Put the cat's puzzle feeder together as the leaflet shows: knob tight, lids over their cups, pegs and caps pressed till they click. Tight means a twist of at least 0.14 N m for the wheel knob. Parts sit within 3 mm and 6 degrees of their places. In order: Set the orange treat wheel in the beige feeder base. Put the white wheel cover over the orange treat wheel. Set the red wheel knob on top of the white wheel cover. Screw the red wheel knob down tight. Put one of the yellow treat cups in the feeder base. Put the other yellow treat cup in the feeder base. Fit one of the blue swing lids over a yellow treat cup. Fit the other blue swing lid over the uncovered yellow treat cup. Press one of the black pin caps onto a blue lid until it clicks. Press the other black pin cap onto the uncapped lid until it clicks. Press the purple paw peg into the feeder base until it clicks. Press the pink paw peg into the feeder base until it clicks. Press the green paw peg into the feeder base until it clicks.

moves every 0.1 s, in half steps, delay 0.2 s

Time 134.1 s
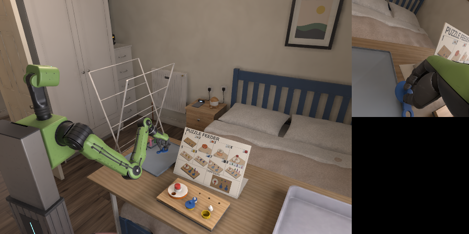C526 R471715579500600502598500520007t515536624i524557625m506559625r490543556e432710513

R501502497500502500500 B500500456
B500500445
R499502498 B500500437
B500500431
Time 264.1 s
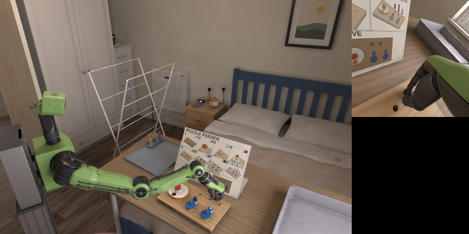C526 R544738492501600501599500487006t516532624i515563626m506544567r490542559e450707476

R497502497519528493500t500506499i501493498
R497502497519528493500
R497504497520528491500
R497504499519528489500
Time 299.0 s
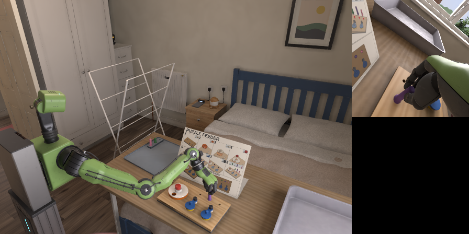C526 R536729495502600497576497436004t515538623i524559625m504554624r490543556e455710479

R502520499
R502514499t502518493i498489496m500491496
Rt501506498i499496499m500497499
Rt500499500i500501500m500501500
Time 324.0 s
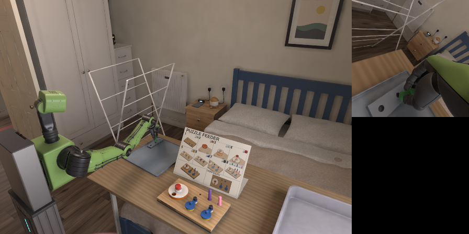C526 R453732641511599498521500598008t516535624i524557625m506559625r490541557e412705556

R538490399500528506500t499510497i499497499m500493497r500501499
R536490398501528504500i499496499
R536490398501528502500
R536490398498528501500t500510497
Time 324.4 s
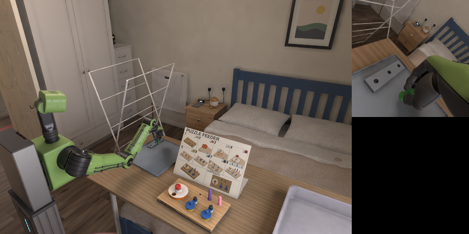C526 R461727621507600498539499592008t515535623i523557625m506559625r490543556e415717549

R535490396496528501500
R537490396497528499500
R538492397497528497500
R540494399494528496500
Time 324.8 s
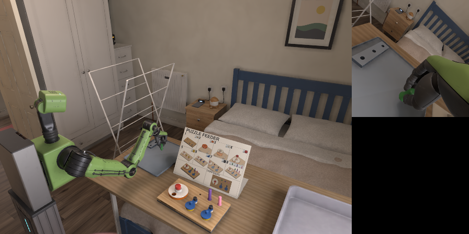C526 R468724599506600497558499582008t515535623i523556625m506559625r490543556e421726538

R544496402495530498500
R545500405495532498500
R545502412497534499500
R545504418497536499500t499508498i500498499
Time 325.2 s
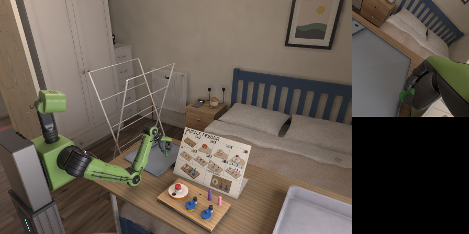C526 R477722577508599493574499567008t515535623i523556625m506559625r490543556e428730526

R545506424500536500500t499506499i500499500m500495498
R548508426500536500500
R549510428498536501500t499507498
R549512428499536498500
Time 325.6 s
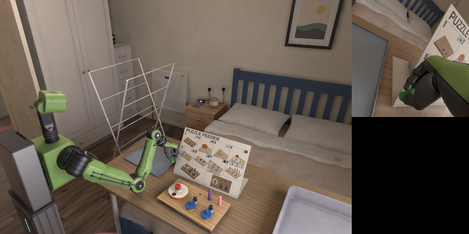C526 R487723560506599490590498544008t515534624i524557625m506559625r490543556e436731513

R547512430499536498500
R547512430500536500500
R546510433500536500500
R543508436502536499500
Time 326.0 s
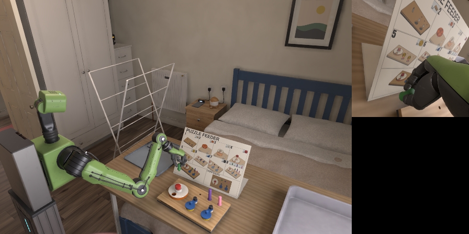C526 R498725545504599489598498518008t515534624i524557625m507559625r490543556e442729501

R538508440504536499500
R534508441504534499500
R540506435499532498500
R550506427496530499500
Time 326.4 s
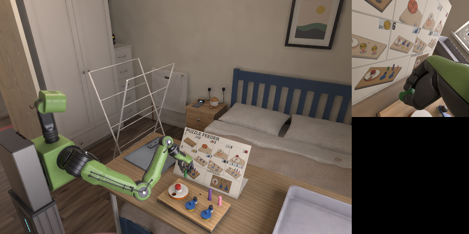C526 R507727532501599490599498490008t515534624i524557625m507559625r490543556e446725492

R556504419496530499500
R556502414496530499500
R548502421497530499500
R537508438499524498500t500508498i499498499m499494498
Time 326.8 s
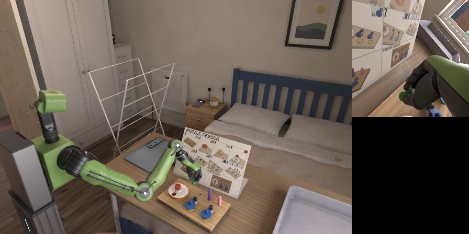C526 R518727515498599488594498466008t515534624i524557625m507559625r490543556e450720485

R520520465499514498500t500510497i499497499m499493497
R504526488499506498500t500508497i500498499
R499520496t499507498m500494497
hold
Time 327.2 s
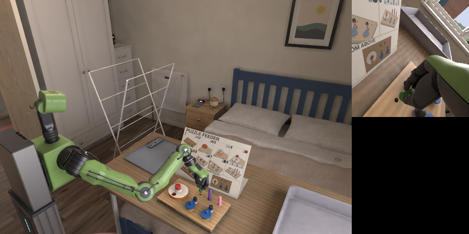C526 R525730505497599488588497453008t515535624i523557625m506559625r490543556e453716480

hold
Ri499499500m500495498
hold
R498502501
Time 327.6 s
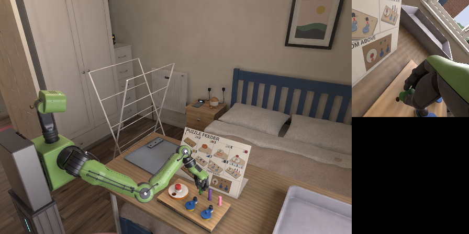C526 R525731504497599488588497452008t515534624i524556625m506559625r490543556e452717480

hold
hold
hold
R497502499
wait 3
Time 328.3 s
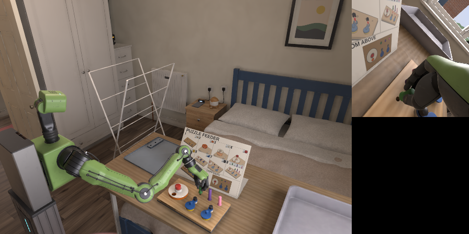C526 R525731504497599488588497452008t515534624i523557625m506559625r490543556e452717480

R500502500503504501500
R500502500505508502500
R501504502505510502500
R498506501506512500500
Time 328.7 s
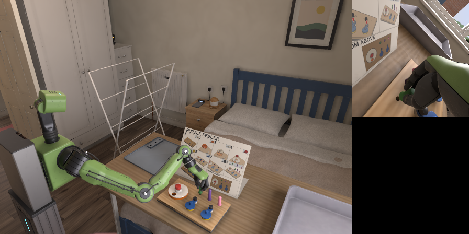C526 R525731505496599489587498450008t515534624i523557625m506559625r490543556e452717480

R497512499
R499516498501504502500
R500512500
R500506500500500500500
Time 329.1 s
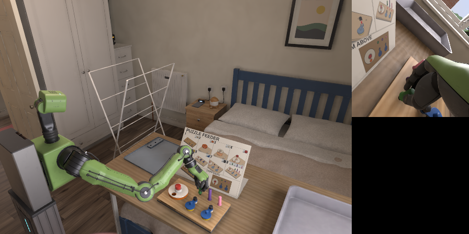C526 R525733505495600492583500445008t515534624i523557625m506559625r490543556e453717481

hold
hold
R500508500t500512496i500496498m500492496
R498512501t501522491i499491496m499487494r500500501
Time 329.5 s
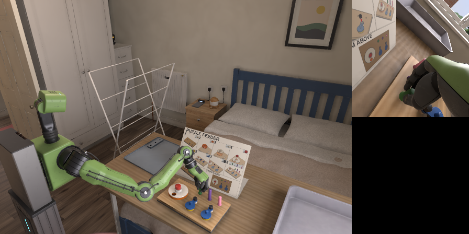C526 R525734505495600492583500444008t515534624i523557625m506559625r490543556e452717481

R498516501t503531485i498487494m499483491
R498522501500502500500t503531485
R501524502m498482490r500500499
R499526503
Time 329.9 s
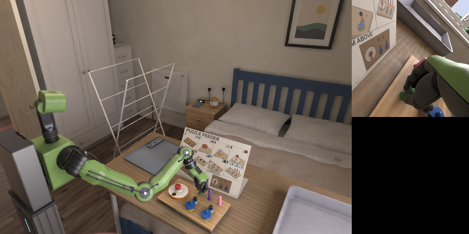C526 R525735505495600492583500444006t516536623i524555624m508559625r490543557e452717481

R499530504m495480490
R501530504
hold
hold
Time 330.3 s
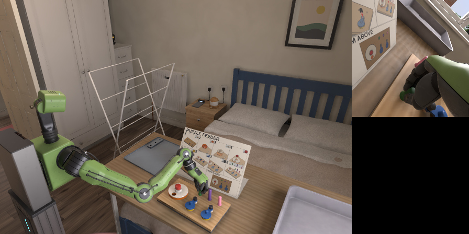C526 R525737505496600493583499444005t514537623i524554624m508560625r490543556e452718481

R500524500
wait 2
R500518500t505530486i497488495m498482492
R502514499t504523490i497491496m499486494
R502514499t501508497i499497499m500495498
Rt500499500i500502500m501501500
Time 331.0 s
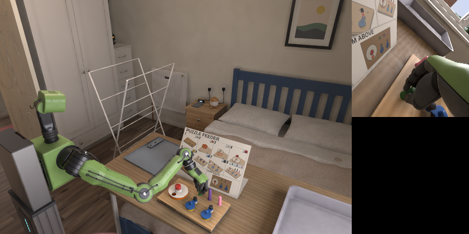C526 R525737505496600492583499444004t514538623i524553623m505560625r490543556e452718481

Rt500498500i501503500m501502500
Rt501497500i501504500m501503500
Rt501496500i501505501m501504500
Rt501492500i501510501m500507500r500498504
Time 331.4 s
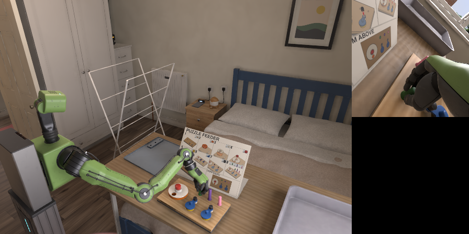C526 R525737505495600492583500444009t513534623i524556623m506562625r490543556e452718481

Rt501492501i499509501m500504500r500497506
R499500503t501495501m500503500r500497507
Ri499503501r500499506
hold
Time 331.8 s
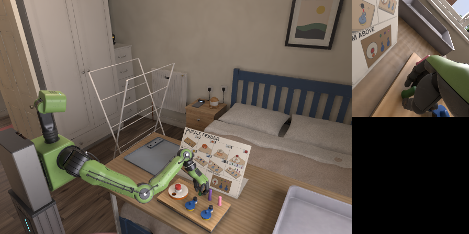C526 R525738505495600492583500444025t515526624i524566625m507567625r490540560e451719481

R500494500500498500500r500501503
R500484500
R499468498500498500500
R499454498500496500500t500495500i500505500m500505500
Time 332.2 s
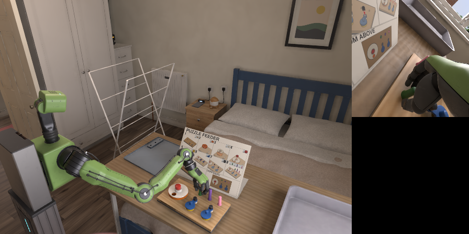C526 R525737505495600492583500444027t515526624i524568625m507568625r490540566e452718481

R500448500500494500500t500487500i500513500m500513500
R497450499500494500500t500479500i500521500m500520500
R497464499500496500500
R499480498500496500500
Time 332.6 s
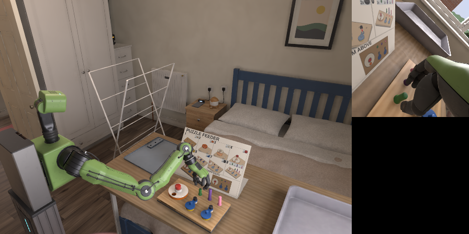C526 R525726505495600492585500447044t515518624i524576626m507577625r490540566e454715482

R499492498t500497500
hold
hold
hold
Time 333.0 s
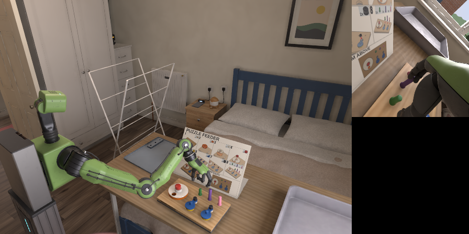C526 R525722505495600492586500449070t515504624i524589625m507589625r490540566e455712482

R500492500500496500500t500497500i500503500m500504500
R503478503500492500500t500488500i500512500m500512500
R506460506500486500500t500484499i499512500m500517500
R508450510500482500500
R505458509500484500500i500505499
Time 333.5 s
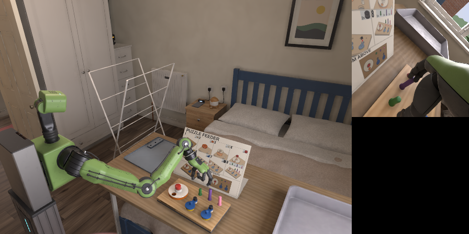C526 R525719506495600492587500452079t515500625i524594626m507594625r490540566e455711483

R502474506500488500500
R501490502
R500500500i500501500
hold
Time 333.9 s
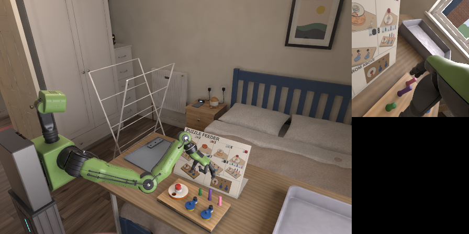C526 R527710508496600491593500462096t515488623i524605625m507606625r490540566e457706486

hold
R497502499
hold
hold
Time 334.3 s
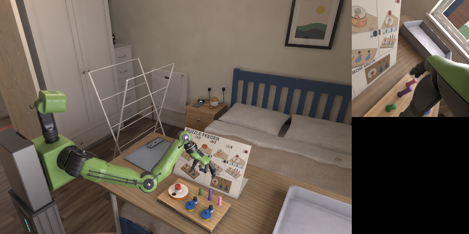C526 R527709508496600491593500463096t515488623i524604625m507606625r490540566e458706486

hold
hold
hold
hold
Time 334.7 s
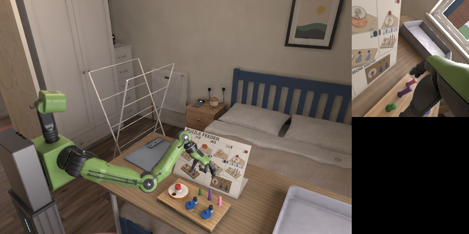C526 R527709508496600492593500463096t515488623i524604625m507606625r490540566e458706486

done
